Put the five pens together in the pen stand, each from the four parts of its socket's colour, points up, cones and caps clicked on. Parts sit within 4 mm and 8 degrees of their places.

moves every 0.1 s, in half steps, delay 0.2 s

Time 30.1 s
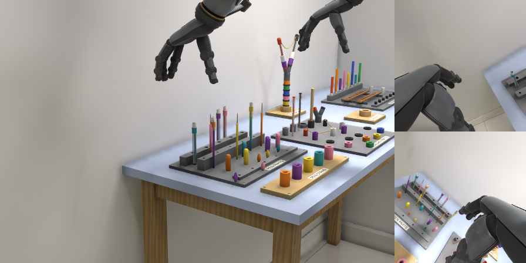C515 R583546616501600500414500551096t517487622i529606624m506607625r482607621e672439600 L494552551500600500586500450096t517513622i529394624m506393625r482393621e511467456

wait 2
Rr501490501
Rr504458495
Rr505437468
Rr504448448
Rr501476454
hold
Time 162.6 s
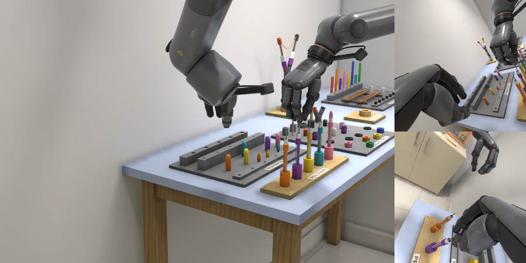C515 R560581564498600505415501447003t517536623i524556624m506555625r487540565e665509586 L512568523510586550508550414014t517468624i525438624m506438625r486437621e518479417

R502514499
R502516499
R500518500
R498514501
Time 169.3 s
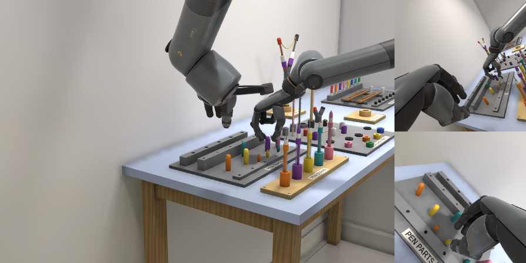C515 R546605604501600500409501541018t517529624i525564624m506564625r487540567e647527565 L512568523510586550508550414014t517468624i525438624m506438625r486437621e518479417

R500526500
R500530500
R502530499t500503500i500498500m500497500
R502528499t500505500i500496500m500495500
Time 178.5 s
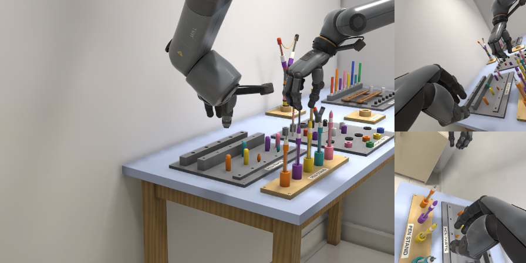C515 R566579591501600504404502472022t517527624i525566625m506566625r487541566e671500591 L512568524510586550508550414014t517468624i525438624m506438625r486437621e518479417

R484522568499534503500
R484524568501536502500
R483526566500536500500
R483530566498534501500
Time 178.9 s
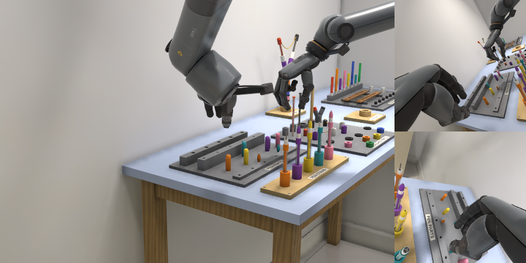C515 R562583606501600502400501498022t517527624i525566625m506566625r487541566e667506588 L512568524510586550508550414014t517468624i525438624m506438625r486437621e518479417

R483532564501534502500
R486536561500532500500
R489540550500528500500
R489540539501524502500
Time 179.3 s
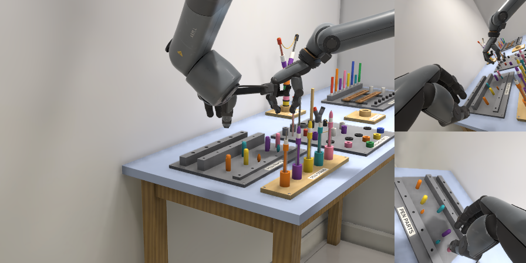C515 R558590620501600500403501524023t517527624i525566625m506566625r487541566e659513584 L512568524510586550508550414014t517468624i525438624m506438625r486437621e518479417

R495536523501516502500
R497526511500510500500
R499514503
R500504500502502499500
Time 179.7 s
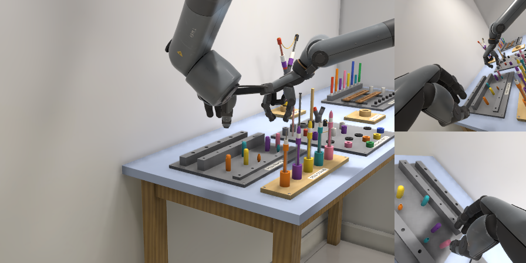C515 R557598627501600499408501539023t517527624i525566625m506566625r487541566e652518581 L512568524510586550508550414014t517468624i525438624m506438625r486437621e518479417

hold
hold
R502514499
R502528499
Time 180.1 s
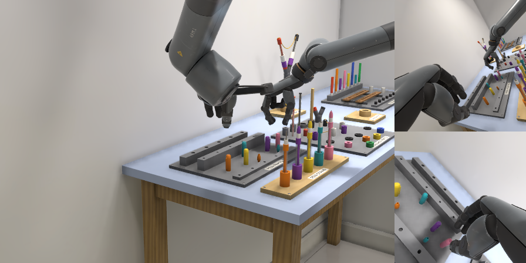C515 R557600628501600500409501541023t517527624i525566625m506566625r487541566e652518580 L512568523510586550508550414014t517468624i525438624m506438625r486437621e518479417

R500534500
R498532501501500502500t500505500i500496500m500497500
R500532500t500507500i499494500m500494500
R502530499t500507500i499494500
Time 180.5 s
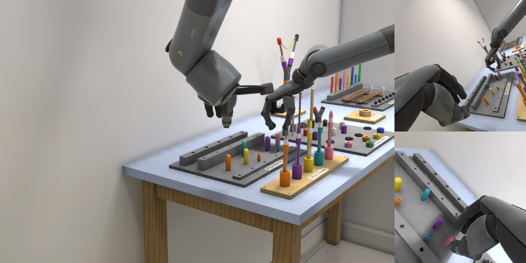C515 R557605628501600500409501541022t517527624i525566625m506566625r487541566e648520579 L512568524510586550508550414014t517468624i525438624m506438625r486437621e518479417

R500518500t500506500i499493500m500494500
Rt500506500i499493500m500494500
Rt500501499i499493499m500499499
Rt500504499i500497499m500498499
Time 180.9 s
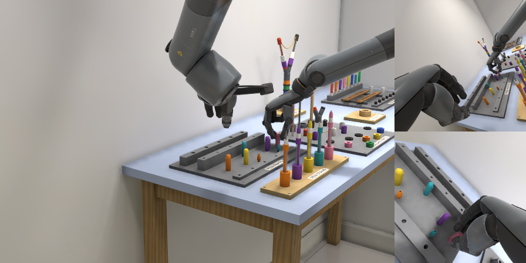C515 R557610628500600500409500541008t517535624i525559625m506560625r487541566e646520578 L512568524510586550508550414014t517468624i525438624m506438625r486437621e518479417

Rt500506498r500500499
Rr500500498
Rr500500497
Rt501505499m500497499
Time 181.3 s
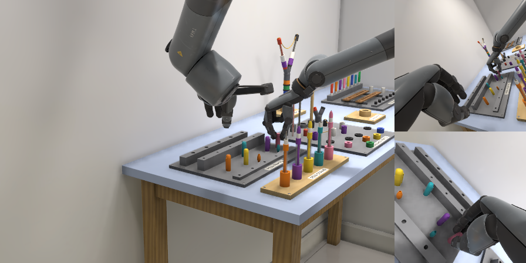C515 R557610628500600500409500541007t516535624i524557625m506559625r487541566e646520578 L512568523510586550508550414014t517468624i525438624m506438625r486437621e518479417

hold
hold
R507484496500496500500
R515464487500492500500
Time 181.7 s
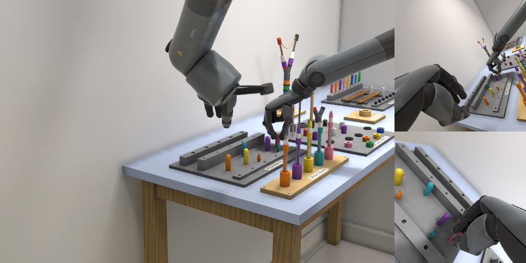C515 R557610628500600500409500541007t517535624i524557625m506559625r487541563e646520578 L512568523510586550508550414014t517468624i525438624m506438625r486437621e518479417

R528448476500484500500
R543440463500474500500
R553436454501470502500
R555434449501468502500
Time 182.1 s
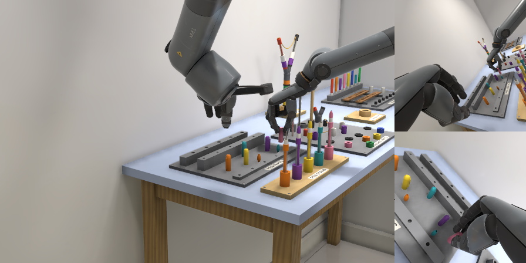C515 R561602624500600500405500532007t517535624i524557625m506559625r487541563e659515582 L512568524510586550508550414014t517468624i525438624m506438625r486437621e518479417

R557432448500466500500
R556432446500466500500
R556434446500466500500
R555438449498468501500
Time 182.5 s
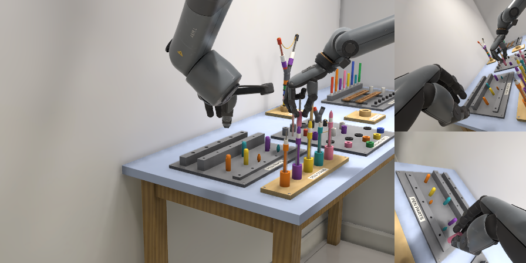C515 R573587613499600502400499509007t517535624i524557625m506559625r487541563e676500588 L512568524510586550508550414014t517468624i525438624m506438625r486437621e518479417

R549448455498472501500
R540462462500476500500
R529480474500482500500
R520494483498488501500
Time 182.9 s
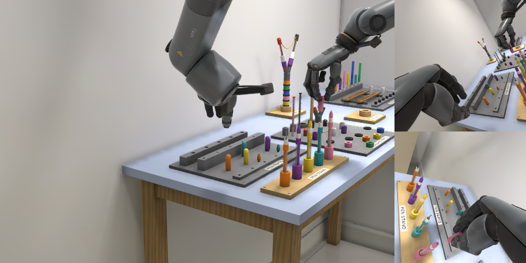C515 R584575603498600502401498486007t517535624i524557625m506559625r487541563e684480593 L512568524510586550508550414014t517468624i525438624m506438625r486437621e518479417

R510500493
R504500499500498500500
R500500500
hold
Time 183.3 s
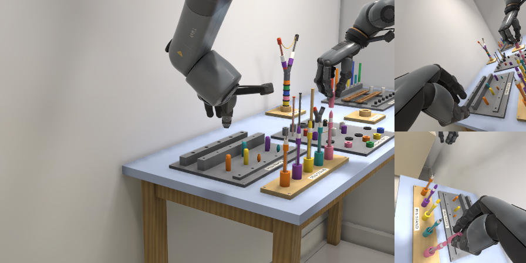C515 R588573599497600501402498479007t517535624i524557625m506559625r487541563e684475595 L512568524510586550508550414014t517468624i525438624m506438625r486437621e518479417

hold
R500506500501500497500
R500512500
R500518500501500497500
R500522500
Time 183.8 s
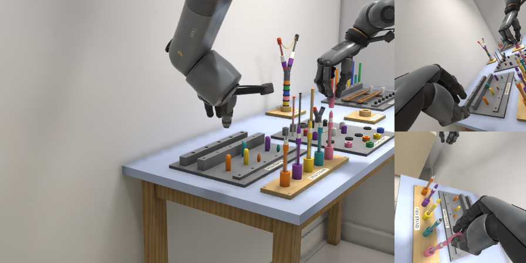C515 R588574599498600502402499479007t517535624i524557625m506559625r487541563e684476594 L512568523510586550508550414014t517468624i525438624m506438625r486437621e518479417

R500522500
R500522500
R500520500
R500516500
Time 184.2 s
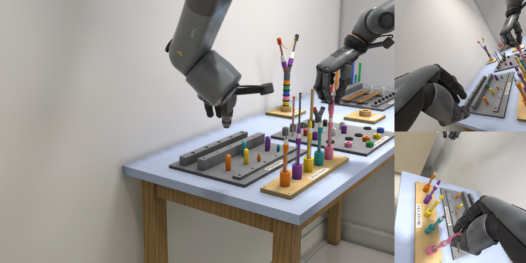C515 R588579599499600502402500479007t517535624i524557625m506559625r487541563e683481593 L512568524510586550508550414014t517468624i525438624m506438625r486437621e518479417

R500516500
R500514500
R500508500
hold
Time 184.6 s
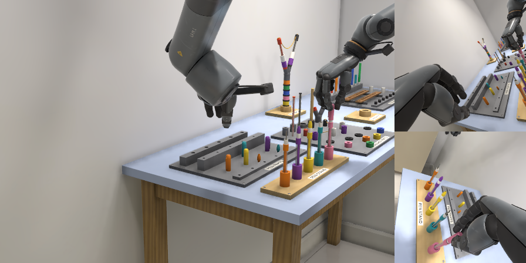C515 R588583599499600502402500479007t517535624i524557625m506559625r487541563e683483593 L512568524510586550508550414014t517468624i525438624m506438625r486437621e518479417

hold
hold
R503502501t502513495i499494497m500494497r500500499
R504504501t503525490i499487495m500488495r500500498
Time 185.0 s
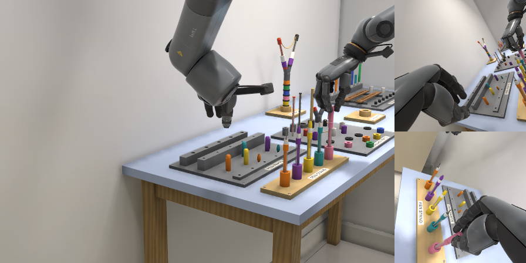C515 R588583599499600502402500479007t517535624i524557625m506559625r487541563e683484593 L512568523510586550508550414014t517468624i525438624m506438625r486437621e518479417

R504508501t504532485i499483493m500485492r500500497
R502512499t503526489i499486495m500487494
R504516499t504528487i499485494m500485493r500500497
R506520500t504531485i499483493m500484492
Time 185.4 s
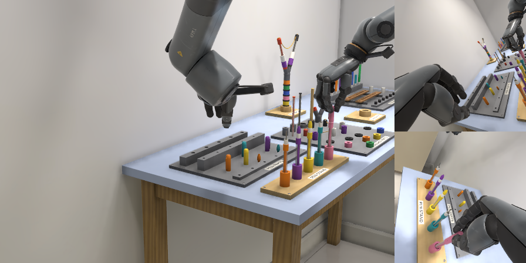C515 R588584600499600503402499479003t517538623i524556625m506558625r487541561e682484593 L512568523510586550508550414014t517468624i525438624m506438625r486437621e518479417

R507524502t505535482i499482492m500482491r500501498
R509528501r500501498
R511528501
Rr500501499
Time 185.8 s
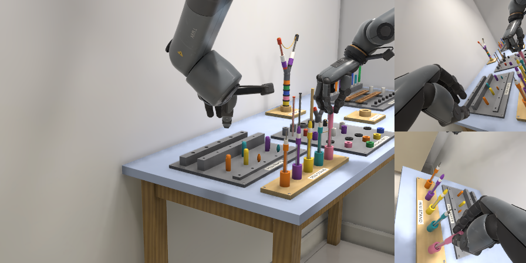C515 R588585600497600503402498479002t517538623i524555625m506558624r487541558e682485593 L513568523510586551508550414014t517468624i525438624m506438625r486437621e518479417

R511528503
hold
hold
R506514500
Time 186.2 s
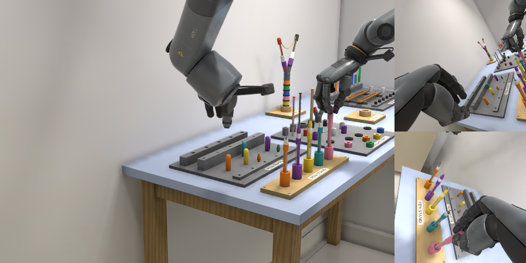C515 R588585600497600503402498479002t517538623i524555624m506559624r486542557e682485593 L513568523510586551508550414014t517468624i525438624m506438625r486437621e518479417

R502502499t503528487i499485494m500485493r500501499
R498492501t503523490i499488495m500488494
R500486500t502520492i499490496m500489495
R499488498t502515495i499492497m500492496
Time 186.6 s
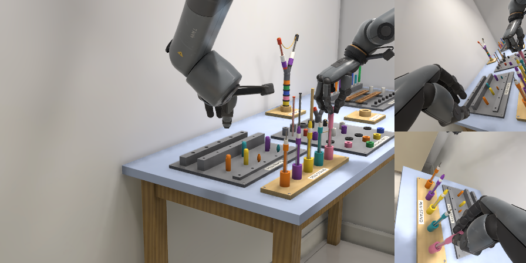C515 R588584599499600503402499479003t517538623i524556625m506559625r486543556e683484593 L512568523510586550508550414014t517468624i525438624m506438625r486437621e518479417

Rt501511497i500494498m500494498
Rt501510497i500495498m500495498
Rt501510497
Rm500496498
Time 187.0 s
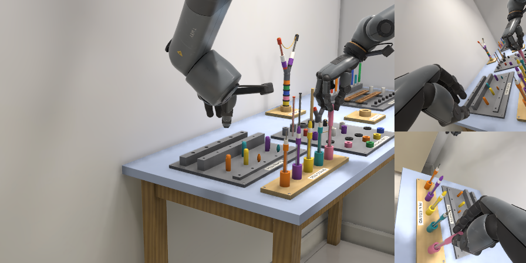C515 R588582599499600502402500479004t517537624i524556625m506559625r486543556e683483593 L512568523510586550508550414014t517468624i525438624m506438625r486437621e518479417

Rt501507498i500497499m500497499
R500506500t500502500i500499500m500499500
R502510499t500499500i500501500m500501500
R500510500t500499500i500501500
